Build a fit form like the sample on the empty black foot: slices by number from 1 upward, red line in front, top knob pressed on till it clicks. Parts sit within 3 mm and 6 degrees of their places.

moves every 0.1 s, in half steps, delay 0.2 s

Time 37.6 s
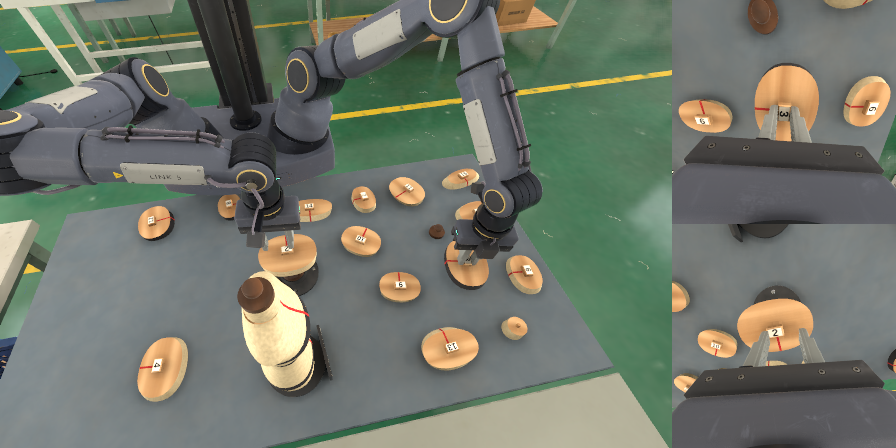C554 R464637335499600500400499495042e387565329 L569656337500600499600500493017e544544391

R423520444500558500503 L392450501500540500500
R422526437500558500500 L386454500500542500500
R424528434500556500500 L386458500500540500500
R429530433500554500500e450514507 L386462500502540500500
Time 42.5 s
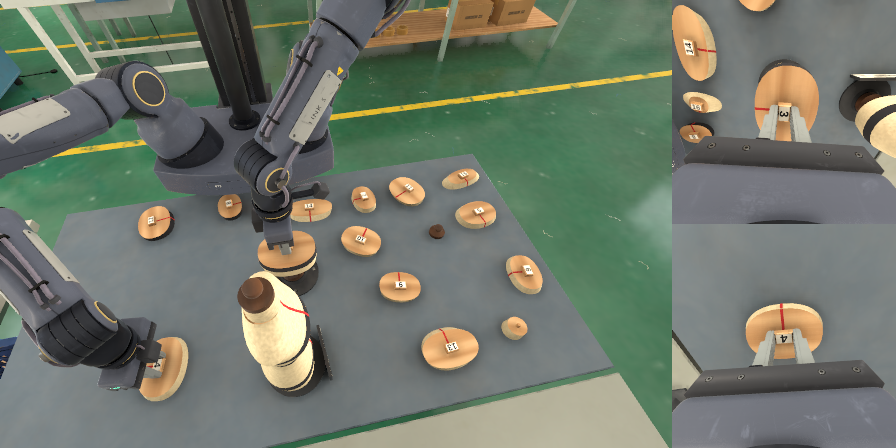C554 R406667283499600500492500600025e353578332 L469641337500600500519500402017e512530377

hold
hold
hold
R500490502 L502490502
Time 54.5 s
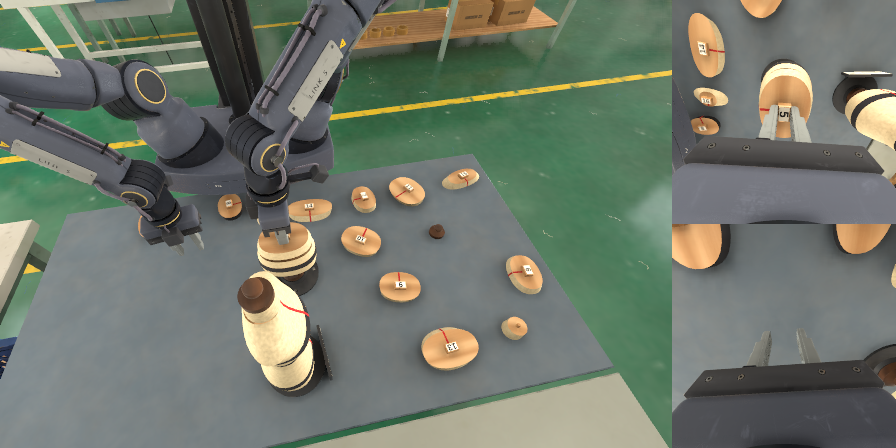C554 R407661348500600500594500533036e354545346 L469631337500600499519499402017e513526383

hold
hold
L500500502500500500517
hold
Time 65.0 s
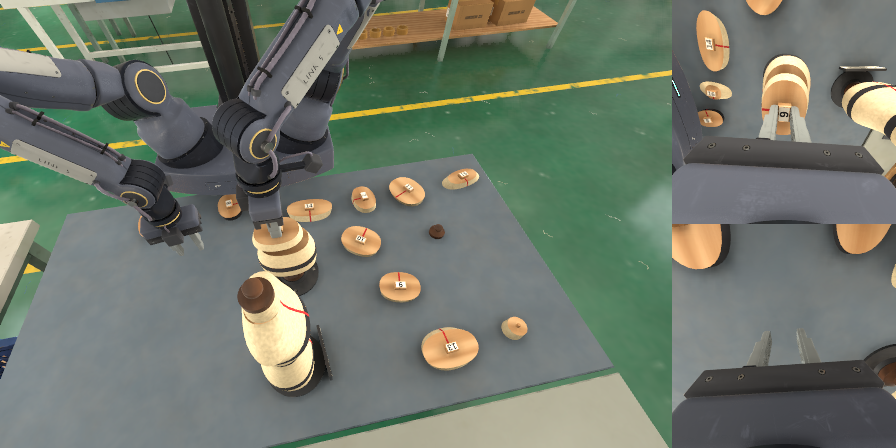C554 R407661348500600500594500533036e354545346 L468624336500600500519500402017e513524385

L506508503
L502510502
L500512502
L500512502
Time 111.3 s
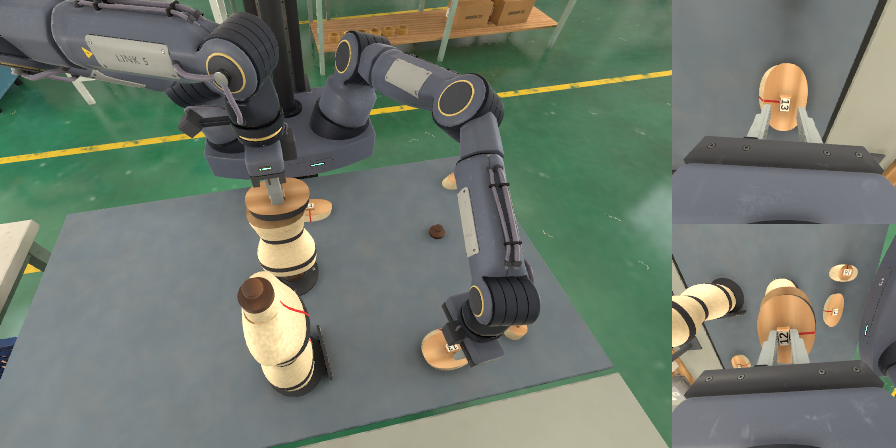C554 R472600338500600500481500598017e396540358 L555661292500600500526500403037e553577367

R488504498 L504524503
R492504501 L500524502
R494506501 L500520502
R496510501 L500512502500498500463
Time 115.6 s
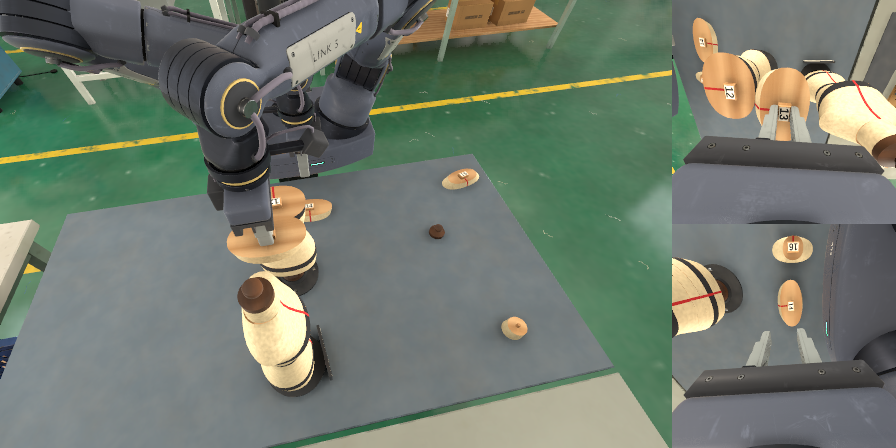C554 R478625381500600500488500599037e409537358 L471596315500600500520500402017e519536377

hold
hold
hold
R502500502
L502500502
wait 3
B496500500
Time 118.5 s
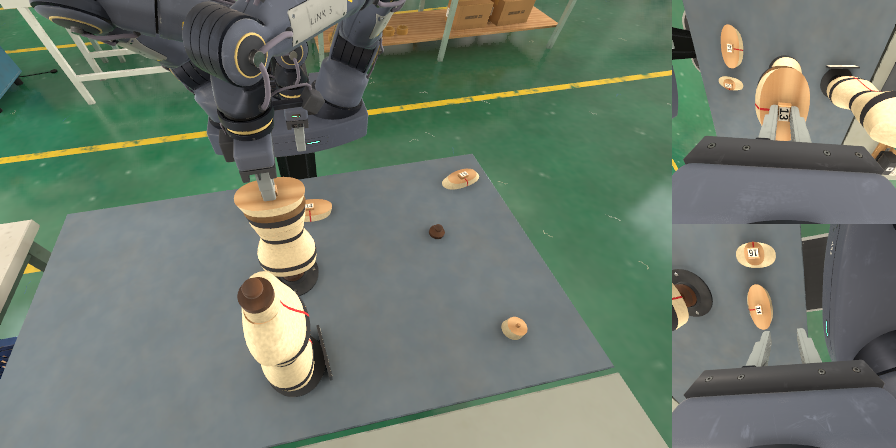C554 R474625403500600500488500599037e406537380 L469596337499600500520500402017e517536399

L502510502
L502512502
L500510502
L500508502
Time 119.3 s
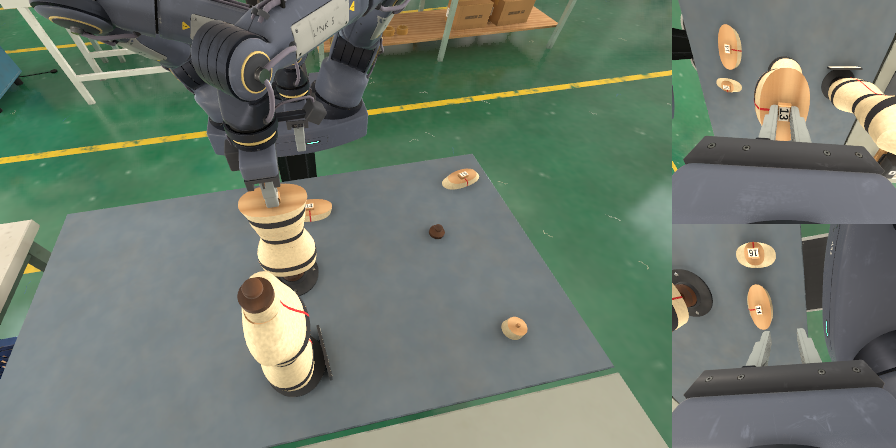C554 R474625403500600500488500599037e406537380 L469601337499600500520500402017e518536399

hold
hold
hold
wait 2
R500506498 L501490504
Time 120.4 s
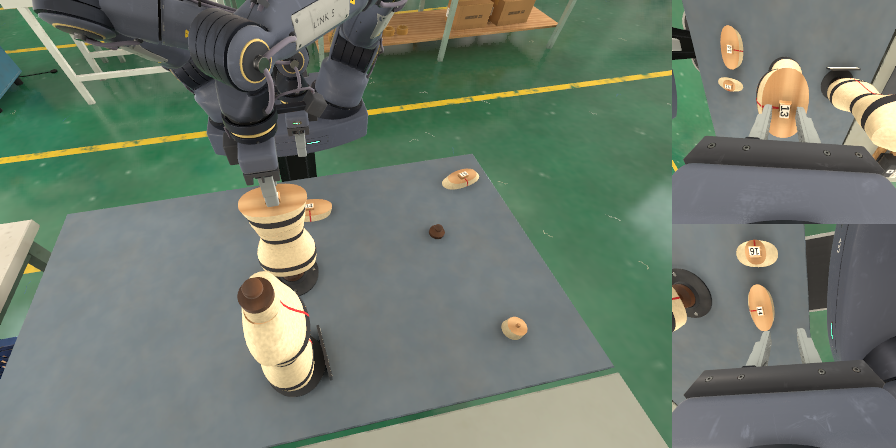C554 R475630401500600500488500599037e408539378 L470597337499600500522500402034e518535400

R508600453e525568460 L576506550500440500500
R505584460e521556471 L578518552500438500500
R503560470498500500500e514544480 L578526554500438500500
R503538480 L578530552500438500500
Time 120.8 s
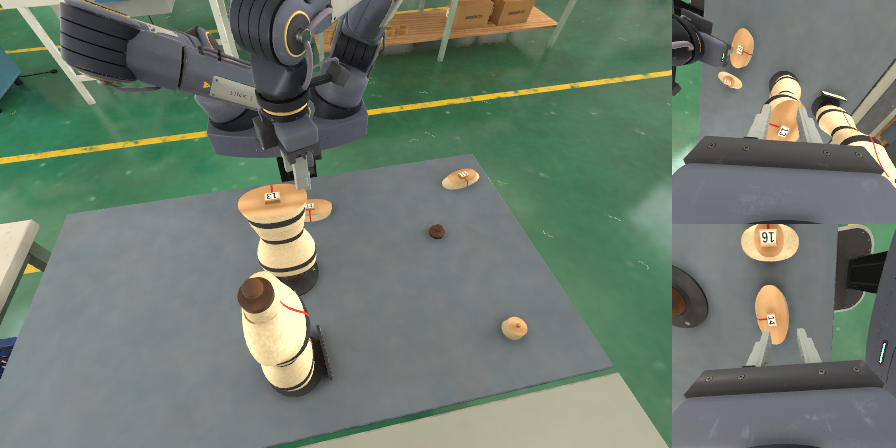C554 R476651391500600501488499599037e413552369 L482595345499600500552500415037e527528410

R502520490 L578532552502438500500
L576536552502438500500
L575540550500440500500
L576542550500440500500
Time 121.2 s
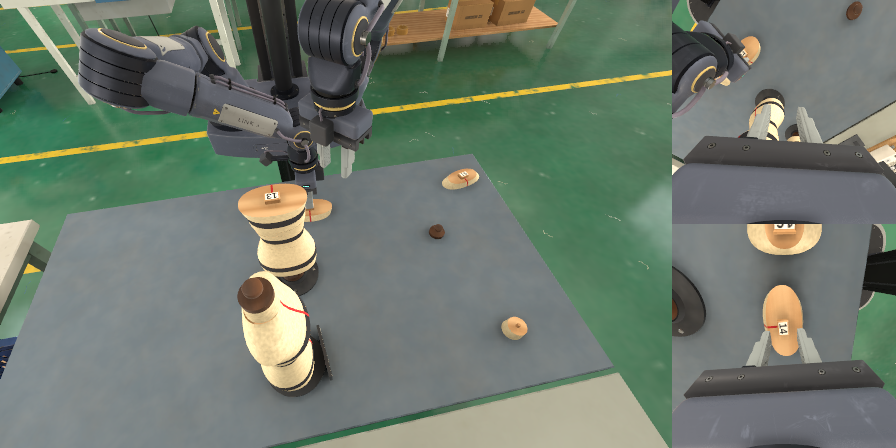C554 R477661386500600500488500599037e415559366 L499601356499600500585500447037e535522423

L576544552502438500500
R500500502 L573544549502440500500
L573546549500442498500
L575548550500442498500
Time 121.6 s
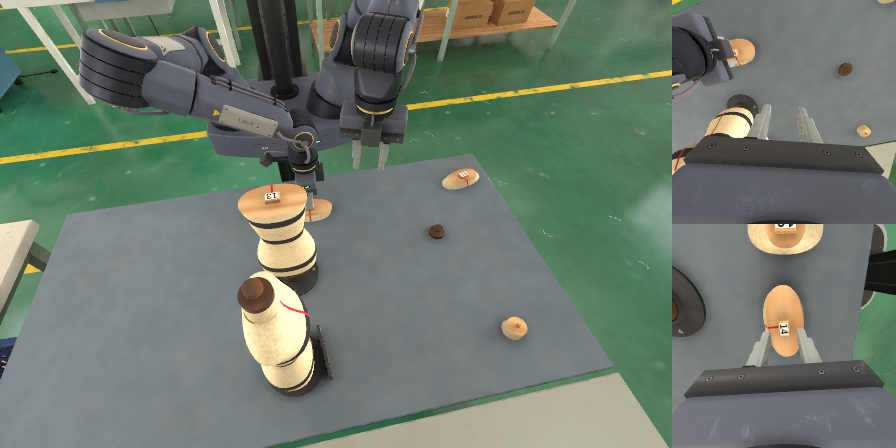C554 R477661386500600500488500599037e415559366 L515610366499600500599501489037e540518433

L573548549500442500500
L573548549500440500500
L571548549500442500500
L575550550500440500500
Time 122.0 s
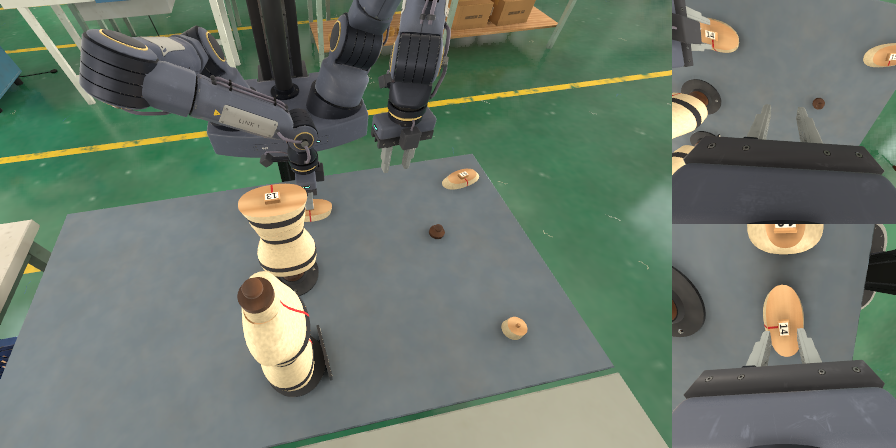C554 R477661386500600500488500599037e415559366 L531621376499600500595501532037e542517440

L575550550500440500500
L573550547500442498500
L573550549500442498500
L573548549500442500500
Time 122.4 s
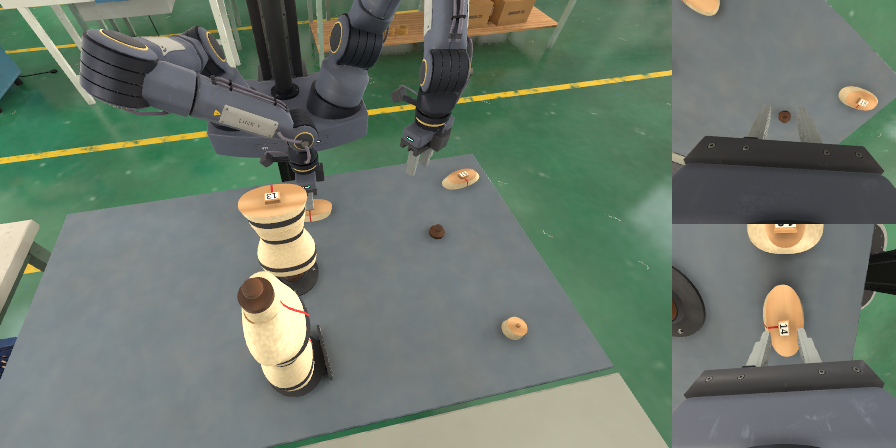C554 R477661386500600500488500599037e415559366 L546632386499600499572501569037e545518442

L573548549500442500500
L575550550500440500500
L573546549500440498500
L571544549500440498500e536526490
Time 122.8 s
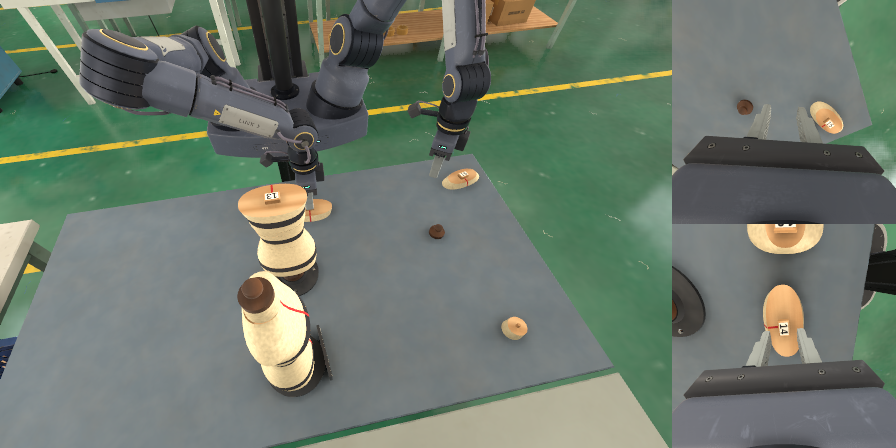C554 R477661386500600500488500599037e415559366 L562642396499600500537501593037e549520441

L573546549500440500500e540530491
L573544549500442500500e541534489
L564538542500450498500e536530490
L551532535500458498500e532528493
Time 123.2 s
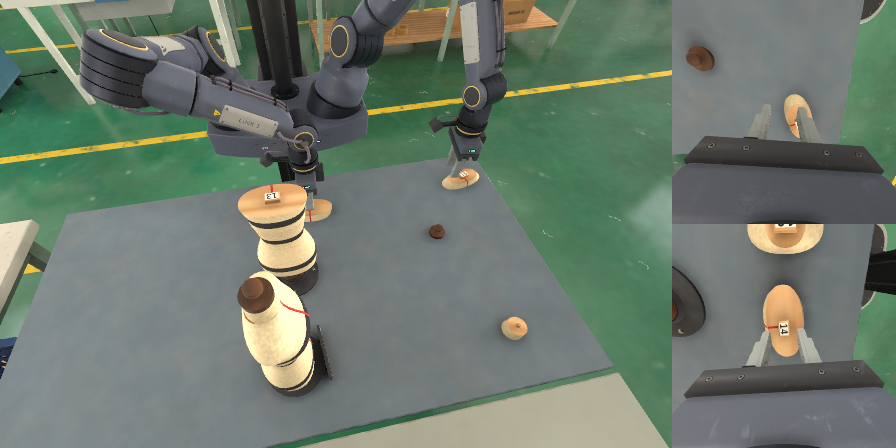C554 R477661386500600500488500599037e415559366 L578653407499600500493500600037e556526438

L536524525500470500500
L523514518500480500500
L510506510500490500500
L503502505
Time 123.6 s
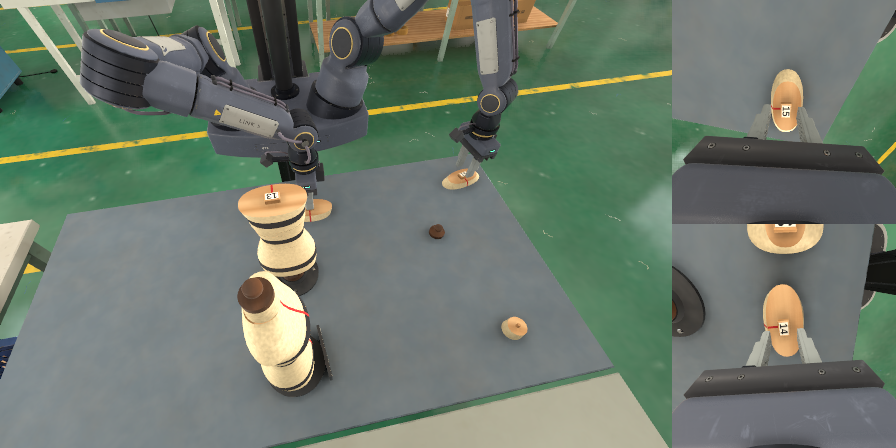C554 R477661386500600500488500599037e415559366 L590660414499600500463500593037e563532437

L500498502500498498500
hold
L498498502
hold
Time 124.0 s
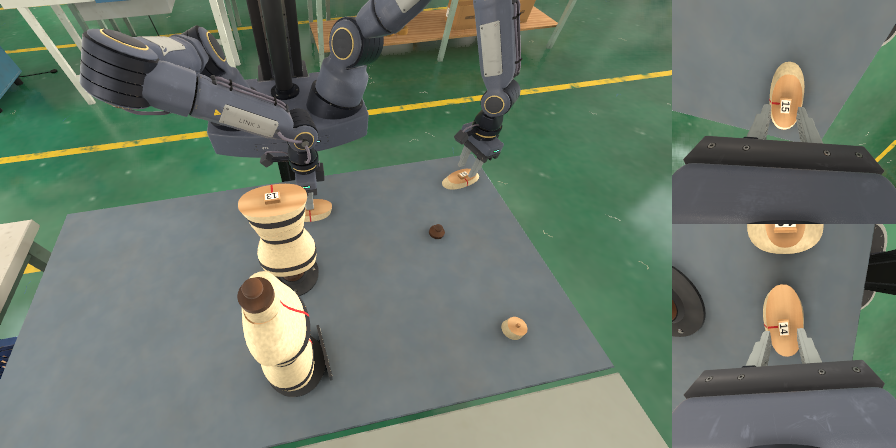C554 R477661386500600500488500599037e415559366 L591661415500600500458500591037e564533437

hold
hold
R496498501 L496498501
hold
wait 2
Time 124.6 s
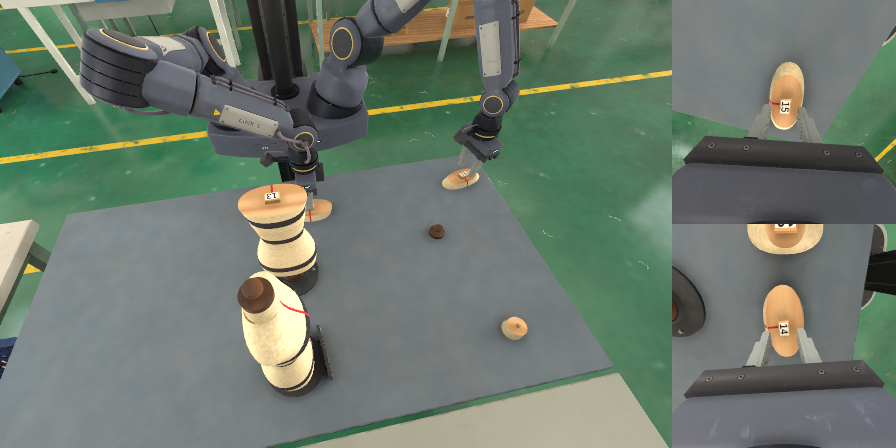C554 R477661386500600500488500599037e415559366 L591661415500600500458500591037e564532437

R496506501
R496516501500502500500
R496524501
R498526500
R498522502
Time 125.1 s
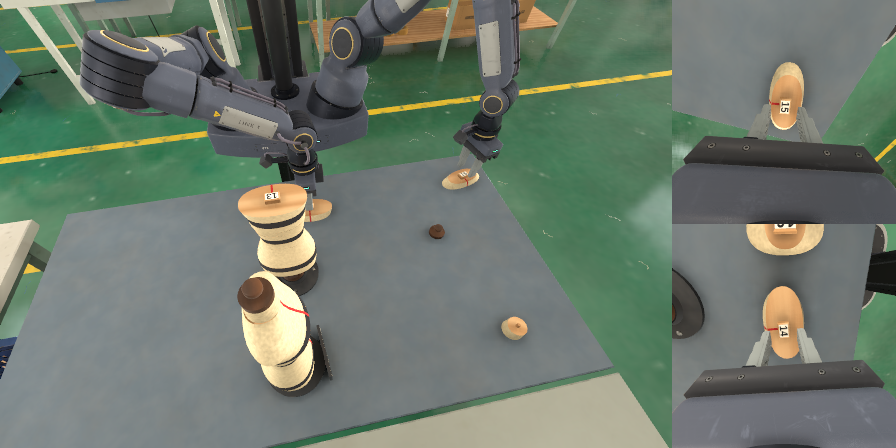C554 R477663386500600500488500599037e415560366 L591661415500600500458500591037e564532437

R498514502500500500463
R498506502
R498502502
hold
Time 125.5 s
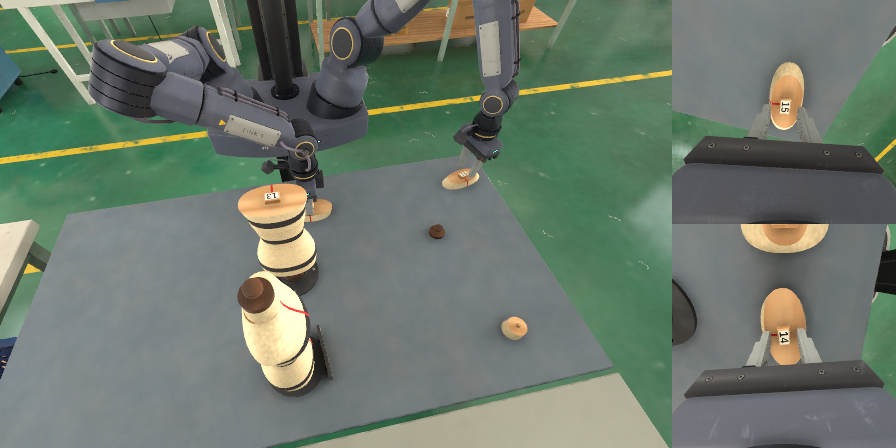C554 R477667386500600500489500599037e417562365 L591661415500600500458500591037e564532437

hold
hold
R498496502
R498482502
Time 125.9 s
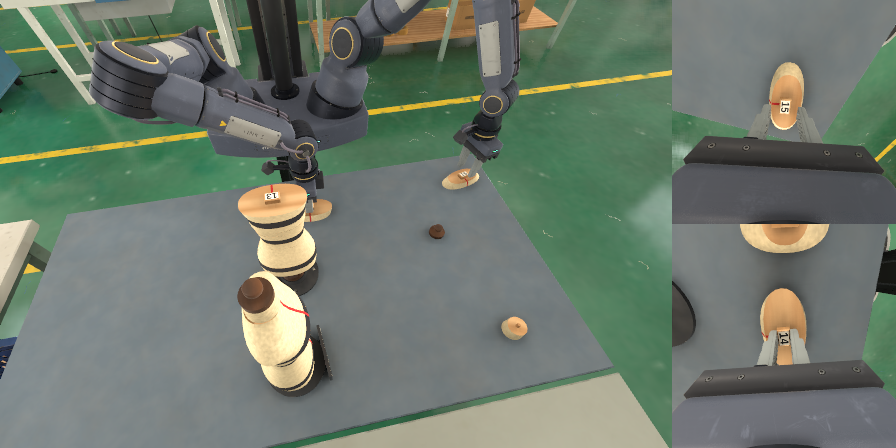C554 R477668386500600500489500599017e417562365 L591661415500600500458500591037e564532437

R498464502500502500500
R494438499498514500500
R490418496500530500500e466448522
R487406492500546500500e456442529
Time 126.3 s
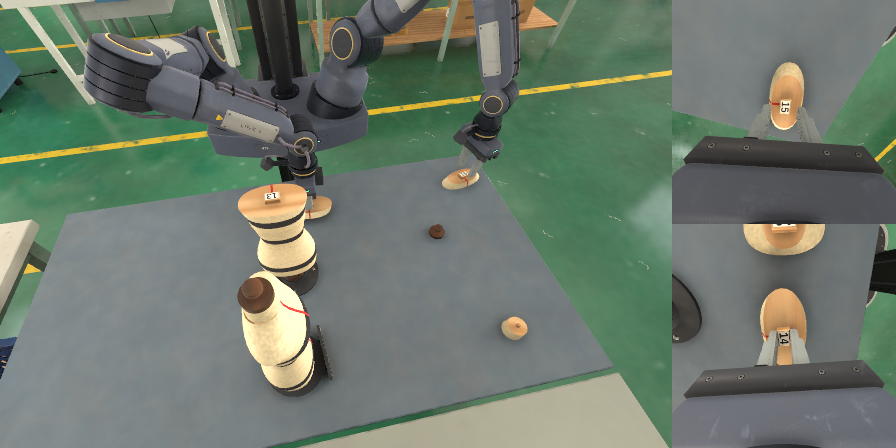C554 R477663386500600500491500600017e416560366 L591661415500600500458500591037e564532437

R486402489500558500500e455438535
R484400489500566500500
R484404489500568500500
R482406489500570500500
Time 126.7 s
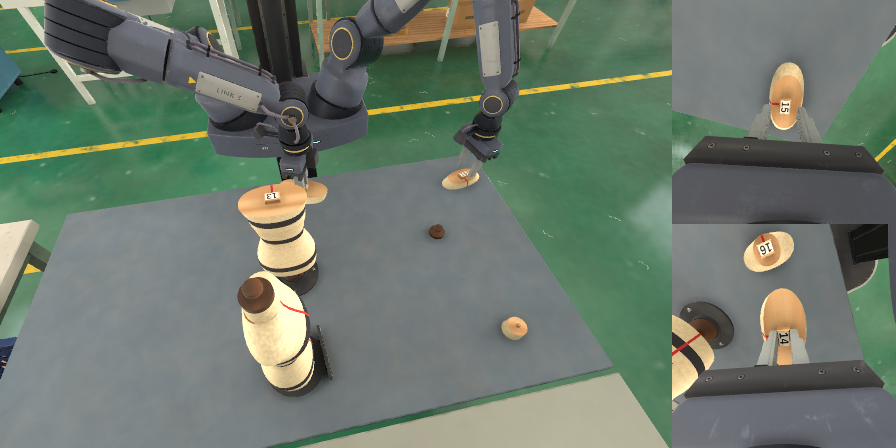C554 R475645384500600500520500598017e408547372 L591661415500600500458500591037e564532437

R482408489500570500500
R482410487500572500500e467454549
R482414485500572500500
R481414482500574500500
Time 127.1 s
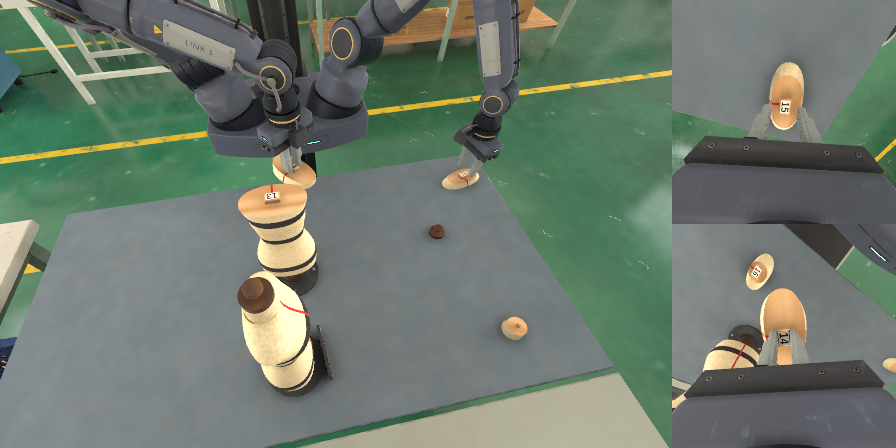C554 R471623381500600500570500571017e400534383 L591661415500600500458500591037e564532437

R483416481500572500500
R484418477500576500500
R484426473500576500500
R486432465500578498500e496484524
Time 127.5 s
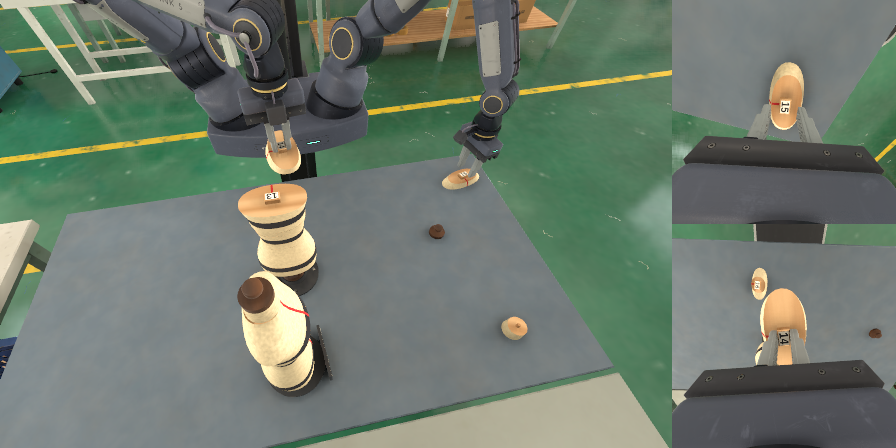C554 R468605377500600500597500524017e395525394 L591661415500600500458500591037e564532437

R487440457500580500500e502492513
R491454450500580500500e512498502
R494464440498582500500e517502493
R498482431498580500500
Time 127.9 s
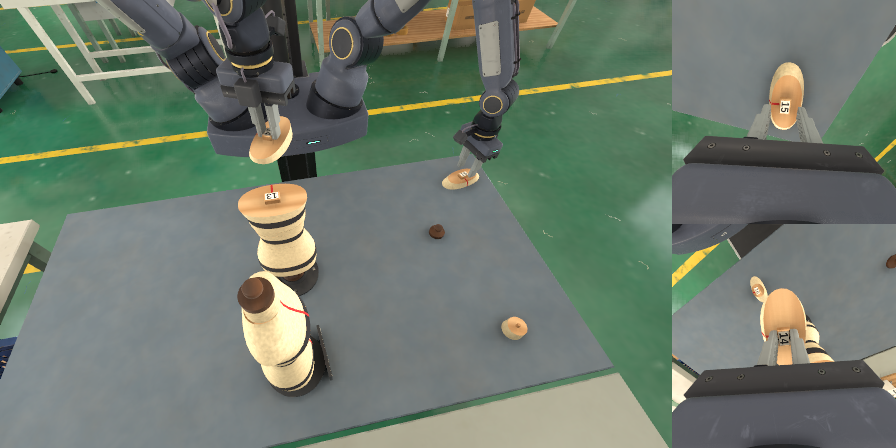C554 R465592369500600501594500467017e394521400 L591661415500600500458500591037e564532437

R499494423498578500500
R502504419500576500500
R504510419498570500500
R502514429498558500500
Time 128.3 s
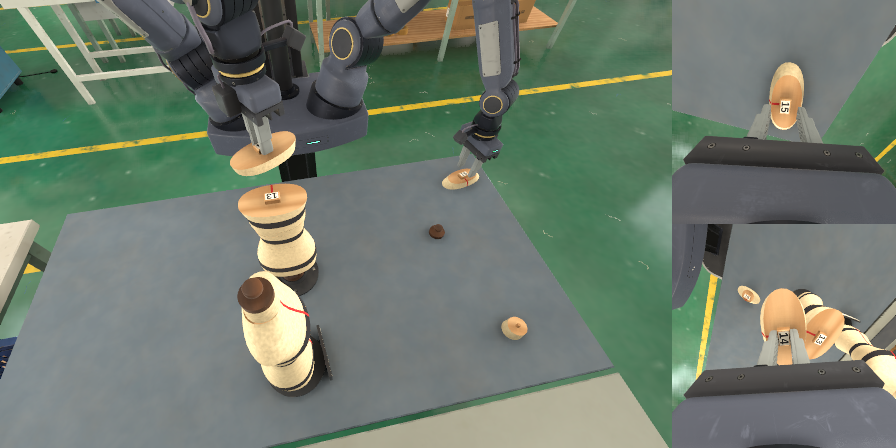C554 R465588356500600500566500425017e399522397 L591661415500600500458500591037e564532437

R502514443498546500500
R501510462498534500500 L498496502
R500504476498520500500
R498500489
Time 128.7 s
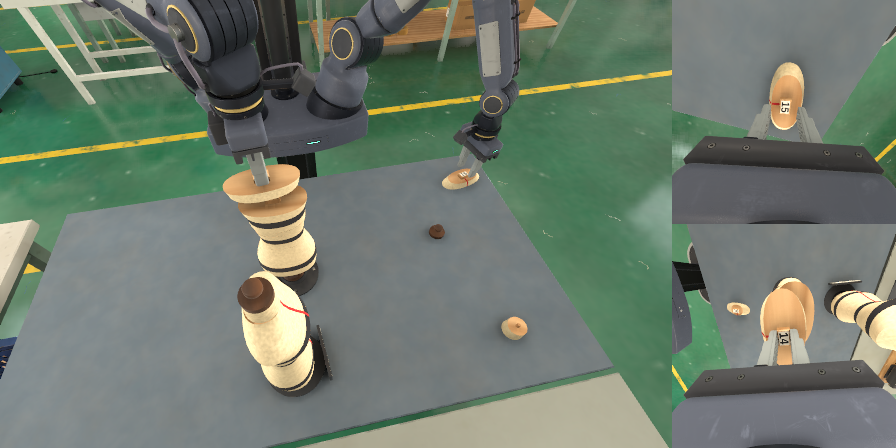C554 R467591339500600500525500403017e406527391 L591661415500600500458500591037e564532437

R496500497500502500500
hold
hold
R505500505 L500506502500502500500
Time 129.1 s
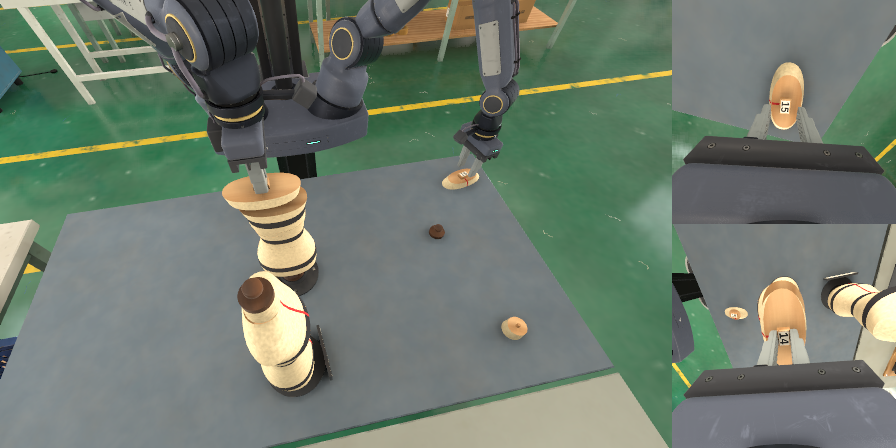C554 R467592337500600500519500402017e408528389 L591661415500600500458500591037e563532437

R513502504 L499514504
R513504504 L499522504
R508504503 L497524504
R502506502e497508491 L498520502
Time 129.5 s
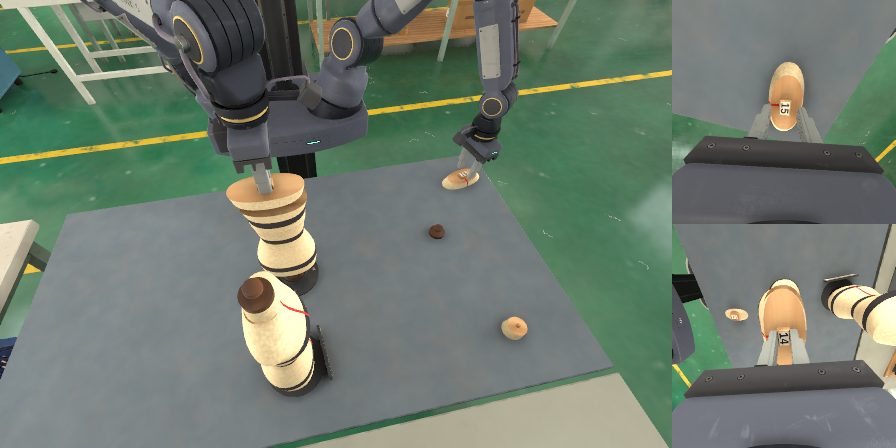C554 R469592337499600500519500402017e409528389 L591663415500600500459500591037e564533436

R498508502 L498514502498500500463
R498512502
R497512504 L498500502
R495512503
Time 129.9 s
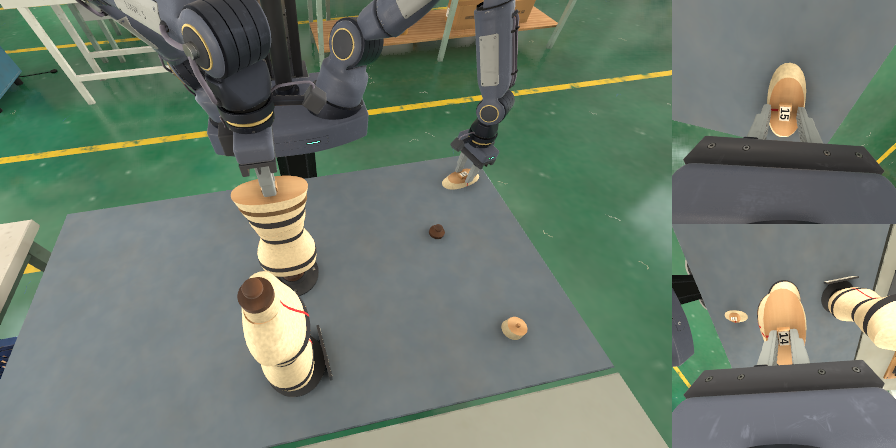C554 R469594337500600500519500402017e409529387 L591668415500600500458500591037e567537434

R496508501
hold
hold
hold
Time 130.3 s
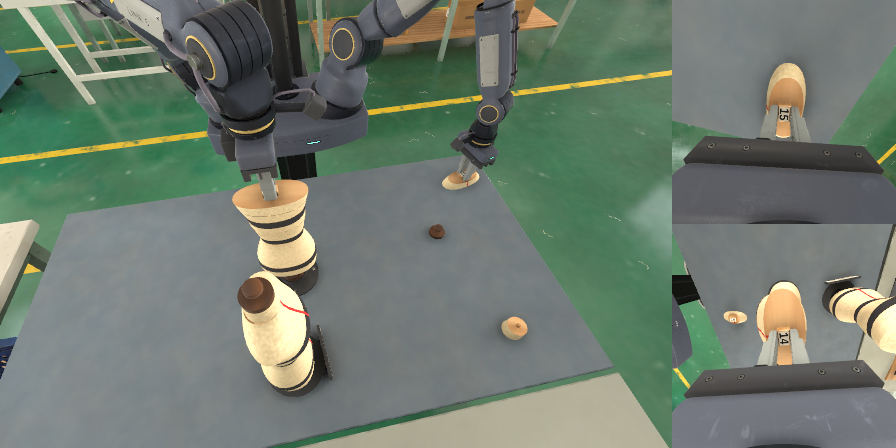C554 R469597337500600500519500402017e409530387 L591668415500600499458500591017e567537435

hold
hold
hold
R495500503
hold
hold
hold
R498500502500500500517
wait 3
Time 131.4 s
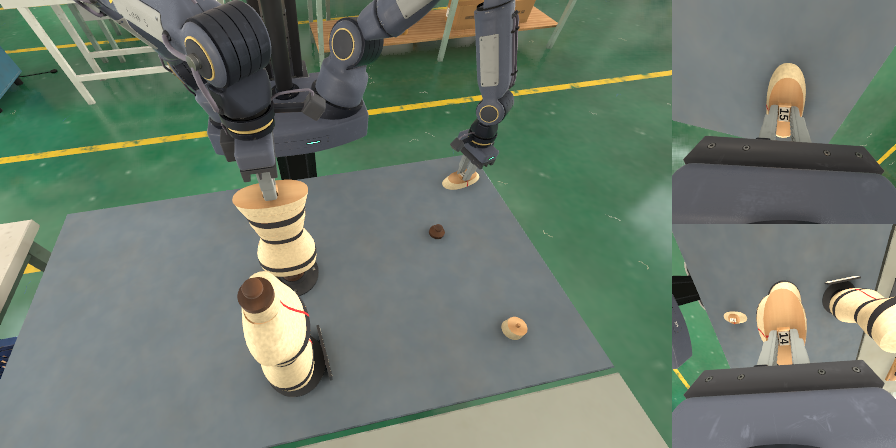C554 R469597337500600500519500402017e409529387 L591668415500600499458500591017e567537435

hold
hold
R497490504 L498488502
R497476504 L498472502
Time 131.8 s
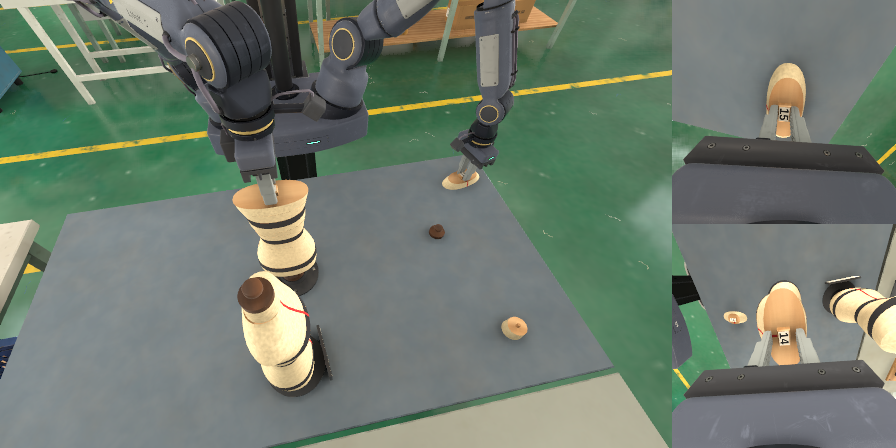C554 R469597337500600500519500402034e409530387 L591668415500600499458500591017e567537435

R492464511500490500500 L489454496500508500500
R488458522500474500500 L476438488500518500500
R479464539500454500510 L457424476500532500500
R473480552500436500500 L443420468500544500500
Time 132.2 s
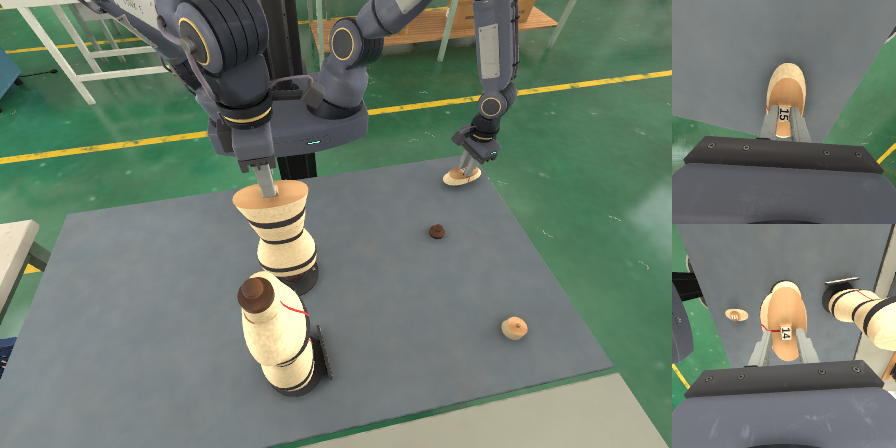C554 R469592339500600500524500403034e409529388 L590661414500600499462500593017e564533437

R469498560500426500500 L432422460500554500500
R471514560500422500500e453490522 L428426457500556500500
R474528558500422500500 L428432457502556500500
R474540556502420500500 L427432455500560500500
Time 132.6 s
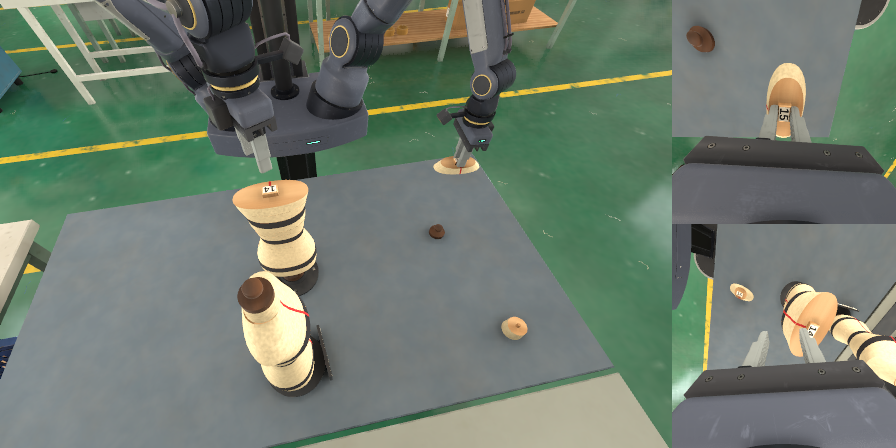C554 R464589349500600499565500424044e401524394 L578645407500600499495501600017e553523443

R475546552502424500500 L424434456500560500500
R475554548500426500500 L424434456500558500500
R476562546500424500500e469508501 L423434454500558502500
R478568543500426500500 L425436454500558502500
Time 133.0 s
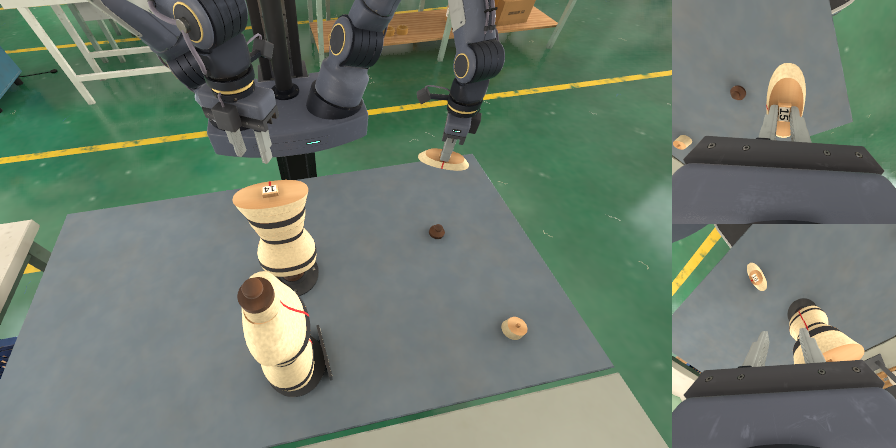C554 R458598360500600500596500471044e393523398 L563631397500600500537500593017e546517449

R481574539500428500500 L425436454500560500500
R481576537500430500500 L425436454500560500500
R482578535502430500500 L425438454500558500500
R482582533500430500500e488532465 L423440454500560500500
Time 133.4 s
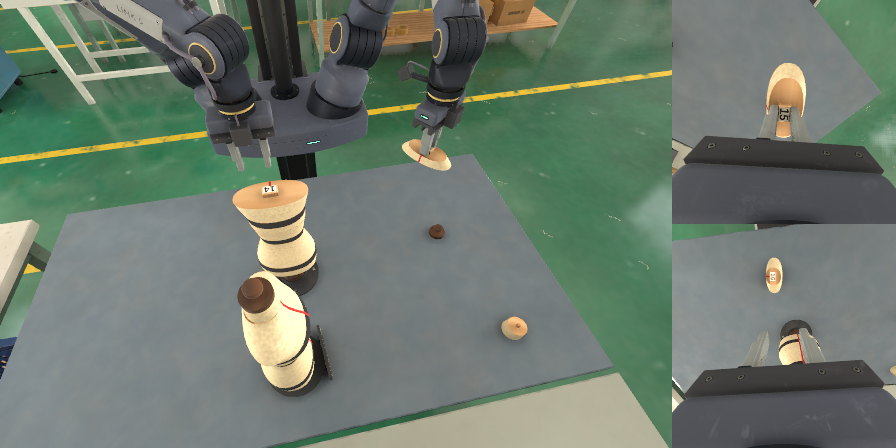C554 R454613369500600500597500524044e387525398 L547618387500600500572500569017e542515452

R484582532500432500500e491536460 L424442456500558500500
R484580532500434500500e495538459 L425442454500558502500
R485582530500432500500e500542455 L423442454500560502500
R485582528500432500500e502546456 L423446454500560500500
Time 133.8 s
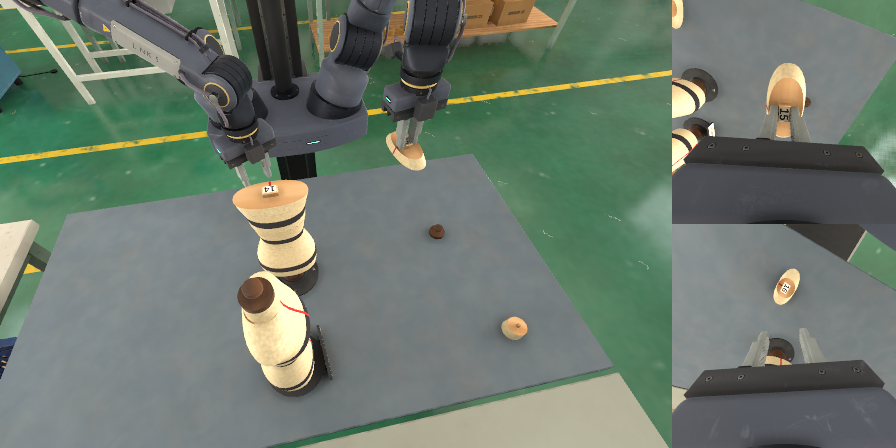C554 R451630375500600500572500569044e385531391 L531605377500600500595500532017e541514450

R485584530500432500500e506550454 L421448454498562500500
R485580528500434500500e508552455 L421450452498562500500
R486570524498442500500e509548461 L421454452500560500500
R488558522498452500500e510542467 L419458451500560500500
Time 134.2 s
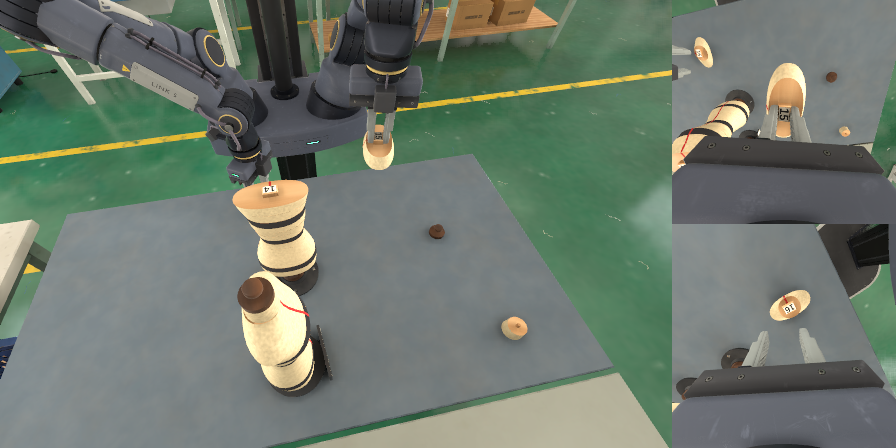C554 R448648381500600500531500595044e385540382 L515594367500600500599500488017e539516441

R491542517500464500500 L419466451500562500500
R494526511500476500500 L417472451498564500500
R497514508500488500500 L415480451500562502500
L415488451500562502500
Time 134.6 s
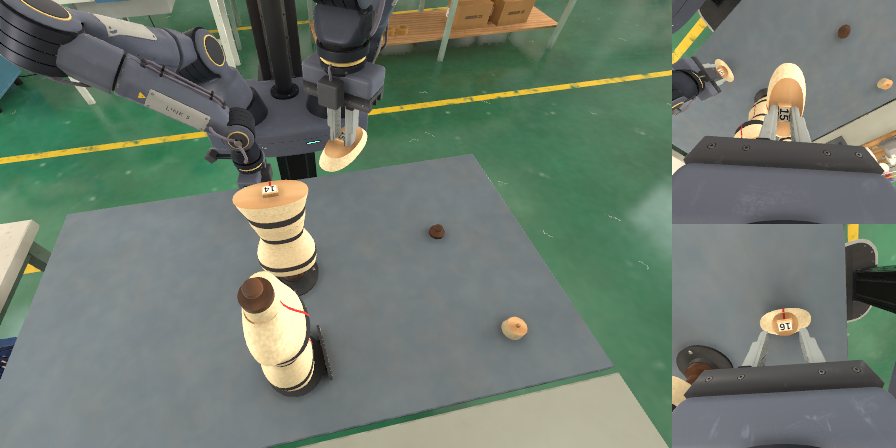C554 R445660385500600500498500600044e387549375 L498585356500600500583500445017e534519428

L416498449498564500500
L420506449498560500500e448546428
L427512455498554500500e449546434
L438516461498546500500
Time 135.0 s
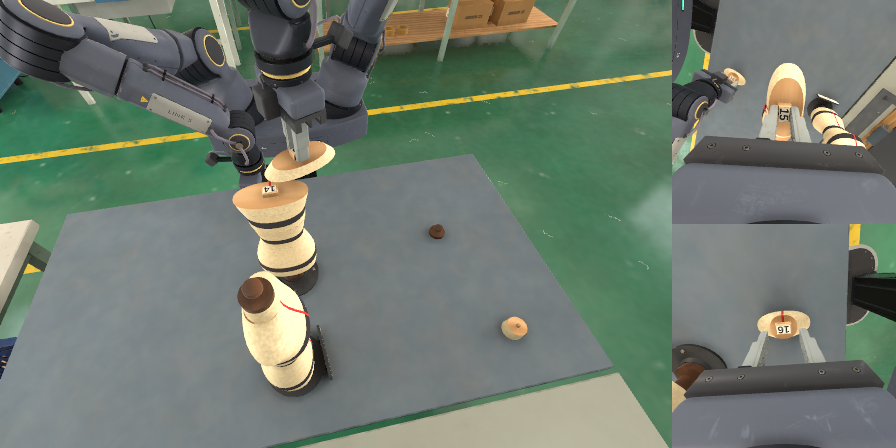C554 R445661385500600500495500600044e388551374 L480584345500600500550500414017e525525412

L454512474498534500500
L470510485500522502500
L485504491500512502500
L496502497
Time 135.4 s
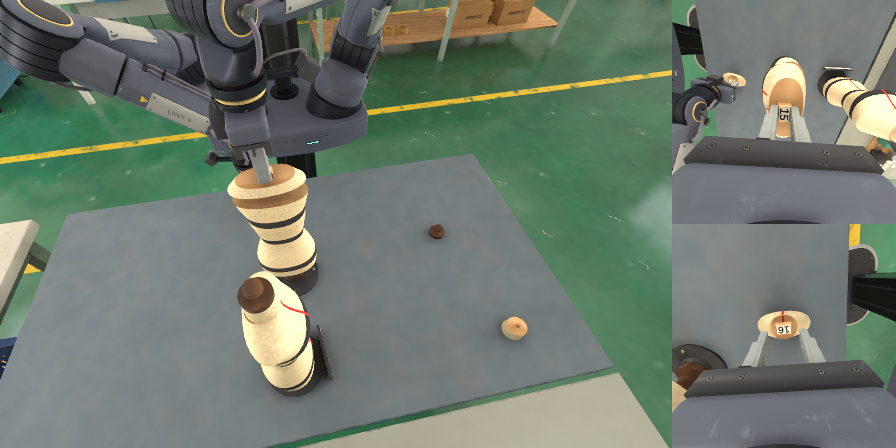C554 R445661385500600500495500600044e388550374 L468587337500600500522500402017e515533401

L500498502
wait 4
R504500501 L503498505
hold
hold
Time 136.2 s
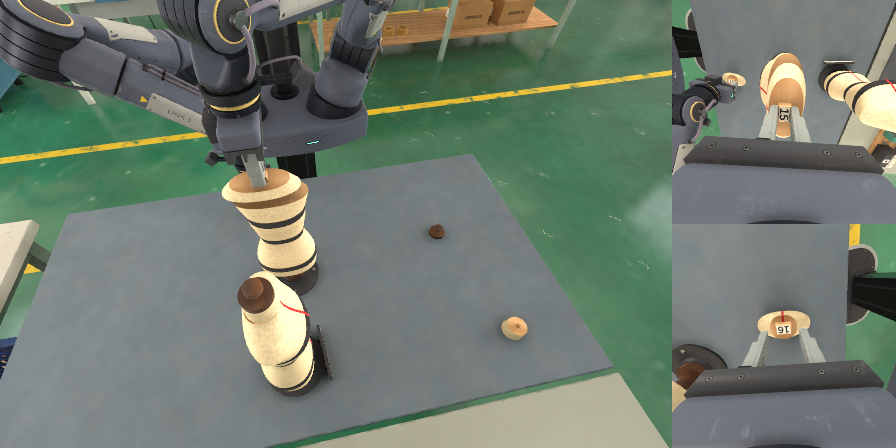C554 R445661385500600500495500600044e387551374 L467587336499600500519500402017e513535399

hold
R497506504 L508500503
R495514503 L513502506
R497522504 L513504506
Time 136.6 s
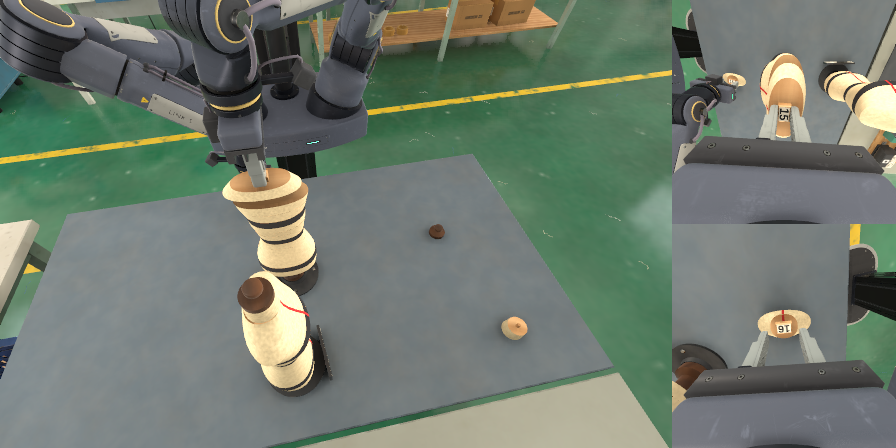C554 R445661385500600500495500600044e388551374 L467587336499600500519500402017e514535400

R500526502 L509506506
R500522502 L503510505
R500514500500500500460 L502510502
R502508502500500500460 L502512502
